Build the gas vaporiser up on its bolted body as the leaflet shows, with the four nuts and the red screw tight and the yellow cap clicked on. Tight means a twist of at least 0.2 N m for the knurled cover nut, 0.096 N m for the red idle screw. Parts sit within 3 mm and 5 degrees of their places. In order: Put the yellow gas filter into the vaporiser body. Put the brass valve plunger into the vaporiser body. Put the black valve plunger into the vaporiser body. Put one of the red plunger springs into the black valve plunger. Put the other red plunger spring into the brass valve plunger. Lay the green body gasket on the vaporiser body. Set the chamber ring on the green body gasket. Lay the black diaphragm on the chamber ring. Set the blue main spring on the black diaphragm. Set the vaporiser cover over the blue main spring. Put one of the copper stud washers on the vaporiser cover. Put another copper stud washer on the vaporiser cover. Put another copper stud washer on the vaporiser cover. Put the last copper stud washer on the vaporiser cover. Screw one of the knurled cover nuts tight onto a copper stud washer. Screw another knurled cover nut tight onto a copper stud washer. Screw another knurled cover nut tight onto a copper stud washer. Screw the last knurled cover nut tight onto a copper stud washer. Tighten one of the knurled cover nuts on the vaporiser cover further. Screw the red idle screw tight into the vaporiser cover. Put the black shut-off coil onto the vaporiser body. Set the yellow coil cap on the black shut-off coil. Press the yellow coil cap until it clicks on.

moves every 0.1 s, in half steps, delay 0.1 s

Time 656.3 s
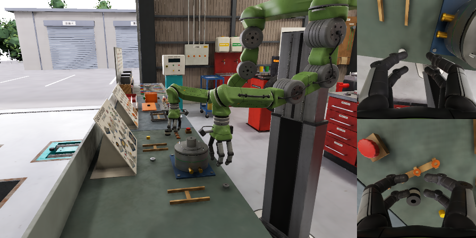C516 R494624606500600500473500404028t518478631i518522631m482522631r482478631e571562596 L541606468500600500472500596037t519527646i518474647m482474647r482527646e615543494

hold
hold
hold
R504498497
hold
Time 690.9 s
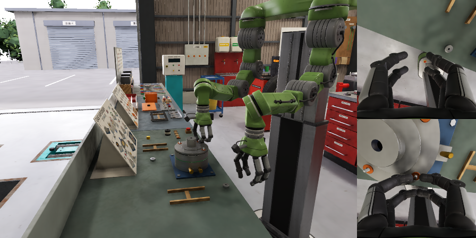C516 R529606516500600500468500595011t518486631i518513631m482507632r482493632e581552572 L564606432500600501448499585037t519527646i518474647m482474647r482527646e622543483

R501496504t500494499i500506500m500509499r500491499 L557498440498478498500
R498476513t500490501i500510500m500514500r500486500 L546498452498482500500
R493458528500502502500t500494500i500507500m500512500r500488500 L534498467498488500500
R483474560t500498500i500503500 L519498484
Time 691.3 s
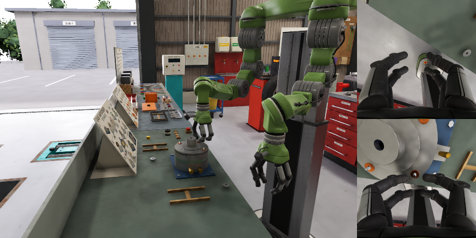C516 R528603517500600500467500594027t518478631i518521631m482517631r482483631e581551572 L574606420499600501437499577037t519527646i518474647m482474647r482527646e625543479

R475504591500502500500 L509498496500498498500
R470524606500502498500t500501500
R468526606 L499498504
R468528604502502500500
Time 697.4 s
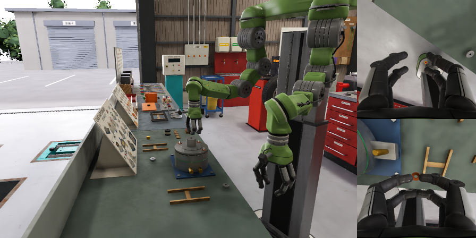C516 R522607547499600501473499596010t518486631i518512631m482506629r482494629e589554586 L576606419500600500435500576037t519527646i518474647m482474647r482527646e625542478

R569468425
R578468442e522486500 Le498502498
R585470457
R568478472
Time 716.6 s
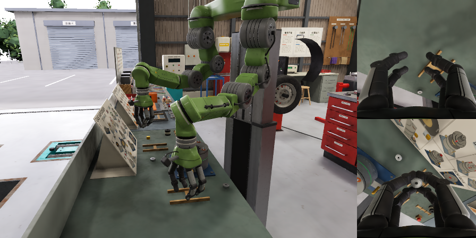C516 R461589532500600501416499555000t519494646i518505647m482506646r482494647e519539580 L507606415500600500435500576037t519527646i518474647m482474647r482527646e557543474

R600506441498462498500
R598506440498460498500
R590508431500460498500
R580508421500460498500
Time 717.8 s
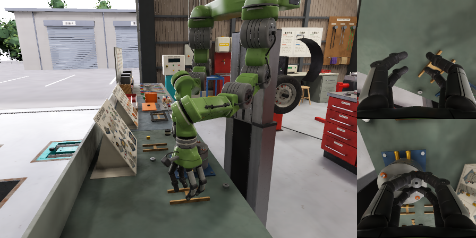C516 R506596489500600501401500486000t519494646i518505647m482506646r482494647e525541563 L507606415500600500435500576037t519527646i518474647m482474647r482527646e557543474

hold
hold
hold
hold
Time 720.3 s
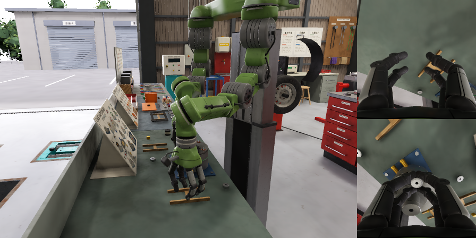C516 R506600488500600500412500547000t519494647i518505647m482507647r482495647e525545562 L507606415500600500435500576037t519527646i518474647m482474647r482527646e557543474

R500498502498622500500
R500498502500622500500
R500500502500622500500e499508494
R502498502500622500500
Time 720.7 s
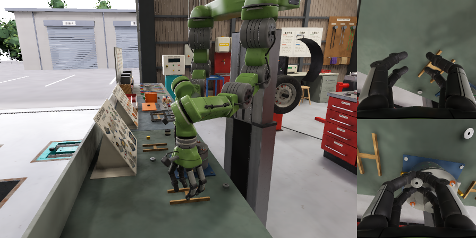C516 R506600488500600500479500598000t519494647i518505647m482507647r482495647e525549562 L507606415500600500435500576037t519527646i518474647m482474647r482527646e557543474

R503498504500622500500
R503500504500622500500
R502500502500620500500
R503498504500620500500
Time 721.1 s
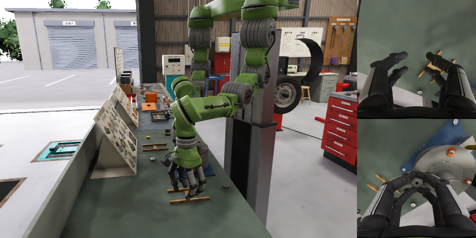C516 R506600488500600500560500580000t519494647i518505647m482505647r482497646e525551562 L507606415500600500435500576037t519527646i518474647m482474647r482527646e557543474

R503498504500622500500
R502500502500622500500
R502498502500622500500
R500498502500620500500
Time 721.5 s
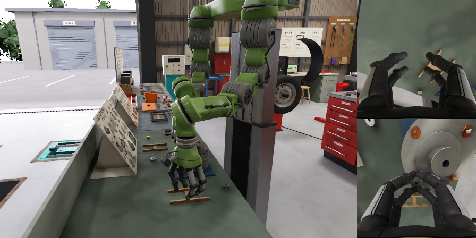C516 R506601488500600500600500506000t519495646i518503646m482504646r482497646e525555561 L507606415500600500435500576037t519527646i518474647m482474647r482527646e557543474

R500498502500620498500
R500498502500622500500
R500498502500622500500
R500498502500622500500
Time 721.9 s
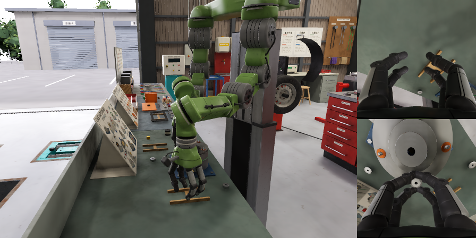C516 R506601488500600500570500428000t519494646i518502646m482504646r482497646e525557560 L507606415500600500435500576037t519527646i518474647m482474647r482527646e557543474

R500498502500622500500
R500498502500620500500
R503498504498620500500m500490495
R503498504498620500500
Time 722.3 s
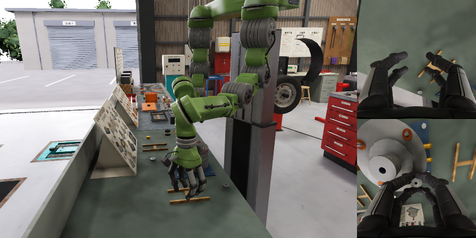C516 R506601488500600500491500400000t519494646i518502646m482504646r482497646e524560559 L507606415500600500435500576037t519527646i518474647m482474647r482527646e557543474

R502498502500622500500
R502498502500622498500
R502498502500614500500
R502498502500574500500
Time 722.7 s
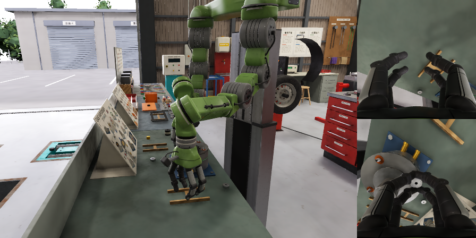C516 R506601488500600500419500442000t519495646i518502646m482505646r482498646e524562559 L507606415500600500435500576037t519527646i518474647m482474647r482527646e557543474

hold
hold
hold
R502494502t499505498i500493497m500491496r500506497
R502490502500492500500t499500499i500500499m500497498r500500499
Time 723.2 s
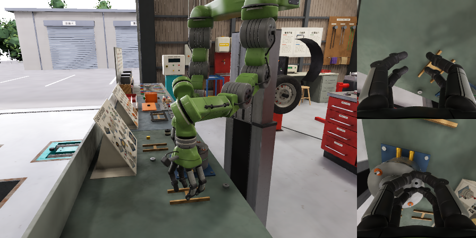C516 R506601488500600500408500462000t519495646i518502646m482505646r482498646e524562559 L507606415500600500435500576037t519527646i518474647m482474647r482527646e557543474

R502486502500454500500t499495500i500506500m500504499r500493500
R502482502498412500500t500493501i500509501m500507500r500491501
R502482502498388500500t500493501i500509501m500508501r500492501
R503488504500380500500t500497501i500505501m500506501r500494501
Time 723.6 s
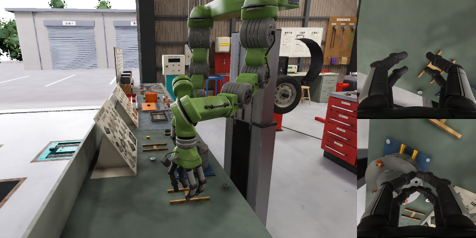C516 R506599488500600500423500436001t518491646i518507646m482507646r482492646e524561559 L507606415500600500435500576037t519527646i518474647m482474647r482527646e557543474

R501494504500382500500i500501500m500502500r500498500
R498498502500384500500t500501500
R498500502500384500500m500499500r500501500e500480502
R500500502500384500500r500501500
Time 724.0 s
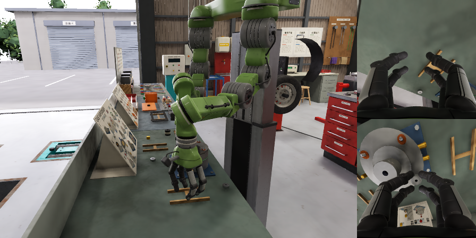C516 R506597488500600500496500400008t518488647i518512647m482512646r482487647e524559559 L507606415500600500435500576037t519527646i518474647m482474647r482527646e557542474

R501498504500384500500
R501500504500384500500
R501498504500384500500
R500498502500384500500
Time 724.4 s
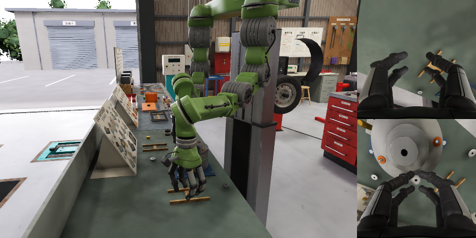C516 R506597488500600500571500429007t518489647i518512647m482512646r482488647e524555560 L507606415500600500435500576037t519527646i518474647m482474647r482527646e557542474

R500498502500384500500
R500498502500384500500
R501500504498384500500
R501498504498384500500
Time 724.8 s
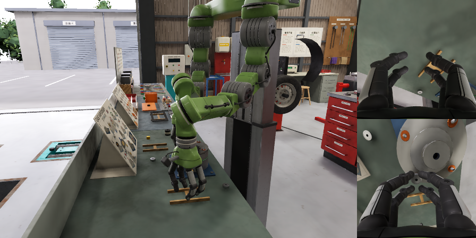C516 R506597488500600501600500504007t518489647i518512647m482512646r482488647e525552560 L507606415500600500435500576037t519527646i518474647m482474647r482527646e557542474

R501500504500384500500
R500498502500384500500
R502498502500384500500e501478504
R500498502498384500500
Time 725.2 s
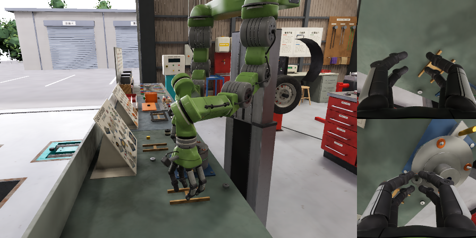C516 R506597488500600501564499577007t518489647i518512647m482512646r482488647e525550561 L507606415500600500435500576037t519527646i518474647m482474647r482527646e557542474

R501500504500384500500
R501498504500384500500
R501498504500384500500
R500498502498384500500
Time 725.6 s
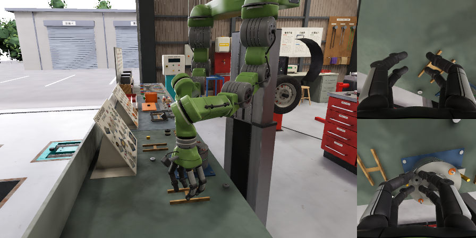C516 R506597488500600501487499599007t518489647i518512647m482512646r482488647e525545562 L507606415500600500435500576037t519527646i518474647m482474647r482527646e557542474

R500500502498384500500
R500500502500384500500
R501504504500384500500
R501510504500384500500
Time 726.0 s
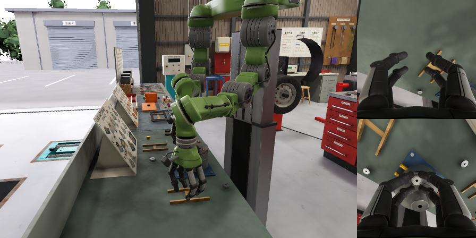C516 R506597488500600500418500558007t518489647i518512647m482512646r482488647e525542562 L507606415500600500435500576037t519527646i518474647m482474647r482527646e557542474

R501514504500384500500
R502514502500392498500
R500508502500430498500
R501502504500472500500
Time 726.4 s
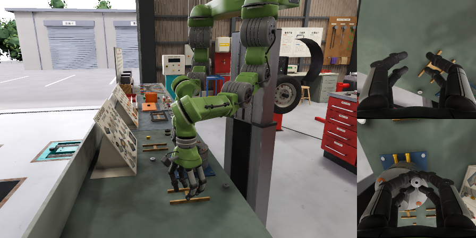C516 R506600488500600500402500480007t518489647i518512647m482512646r482488647e525540563 L507606415500600500435500576037t519527646i518474647m482474647r482527646e557542474

hold
hold
Rt500503500i500497500r500503500
Rt500505500i500495500r500505500
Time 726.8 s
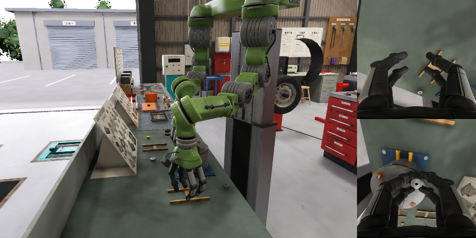C516 R506600487500600501405501469007t518489647i518512647m482512646r482489647e525540562 L507606415500600500435500576037t519527646i518474647m482474647r482527646e557542474

Rt500505500i500495500r500505500
Rt500505500i500495500r500506499
R499502504498508500500t500503498i500495497m500494498r500506497
R500500502498546500500t500508496i500487494m500486495r500513494
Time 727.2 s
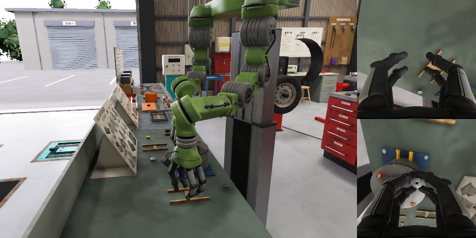C516 R506600488500600501405501469000t518494647i518508647m482512647r482493647e525540562 L507606415500600500435500576037t519527646i518474647m482474647r482527646e557542474

R500500502498590500500t500513493i500480490m500480491r500519490
R500498502498614502500t500514493i500480490m500481491r500519490
R500498502500618502500
R500498502500618500500
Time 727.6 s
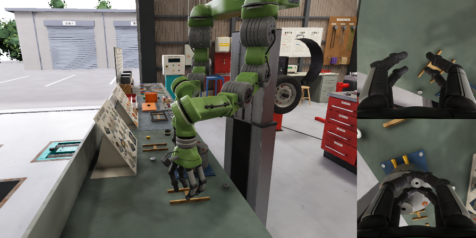C516 R506601488500600500402500520000t518494646i518505646m482507645r482496645e525542563 L507606415500600500435500576037t519527646i518474647m482474647r482527646e557542474

R500498502498618500500
R500498502498618500500
R500498502500618500500
R500498502500618500500
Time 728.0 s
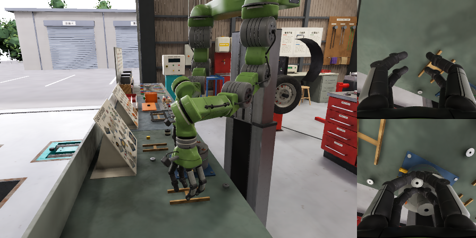C516 R506601488500600500450500586000t519494646i518505646m482505645r482498645e525546563 L507606415500600500435500576037t519527646i518474647m482474647r482527646e557542474

R501498504500620500500
R501498504500620500500
R503498504500618500500r500515492
R503498504500618500500
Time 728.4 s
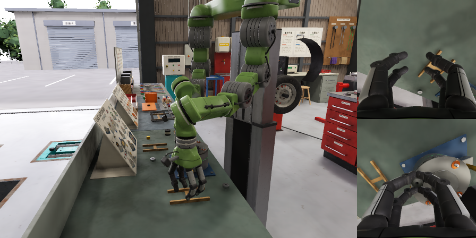C516 R506601488500600500531500595000t519494646i518505646m482505645r482499645e525549562 L507606415500600500435500576037t519527646i518474647m482474647r482527646e557542474

R502498502500618500500
R502498502500618500500
R502498502500618500500
R502498502500618500500
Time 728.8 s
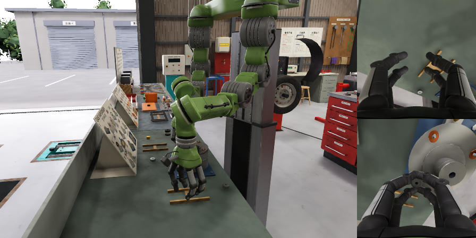C516 R506601488500600500592500540000t519496646i518502645m482505645r482498645e525552562 L507606415500600500435500576037t519527646i518474647m482474647r482527646e557542474

R502498502500618500500r500516491
R502498502500618500500
R500498502500620500500
R500498502500618500500
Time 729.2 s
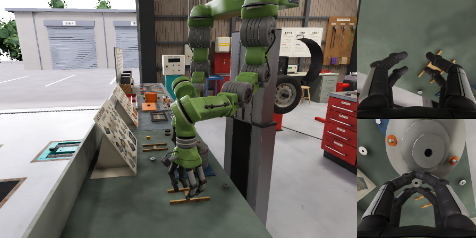C516 R506601488500600500591500459000t519495646i518502645m482504644r482498645e525555561 L507606415500600500435500576037t519527646i518474647m482474647r482527646e557542474

R500498502500618500500
R502496502500618500500
R502498502500618500500
R502498502498618500500
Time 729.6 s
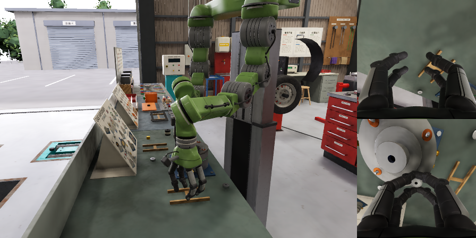C516 R506601488500600500529501404000t519495646i518502645m482504644r482498645e525558560 L507606415500600500435500576037t519527646i518474647m482474647r482527646e557542474

R503496504498618500500
R503498504500618500500
R502498502500614500500
R502498502500590500500
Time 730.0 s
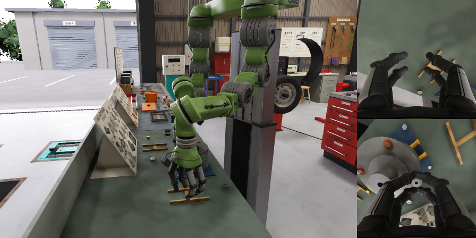C516 R506601488500600500449500414000t519495646i518502645m482505645r482498645e525560560 L507606415500600500435500576037t519527646i518474647m482474647r482527646e557542474

R502496502498562500500
R502498502498548500500
R502498502500544500500
R502498502500544500500
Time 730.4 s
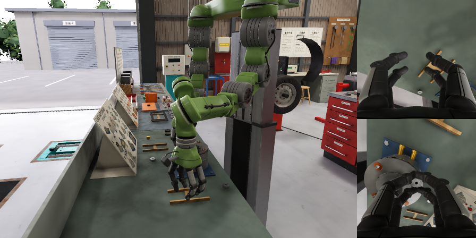C516 R506601488500600500413500451000t519495646i518502645m482505645r482498645e524561560 L507606415500600500435500576037t519527646i518474647m482474647r482527646e557542474

R502498502500532500500
hold
hold
hold
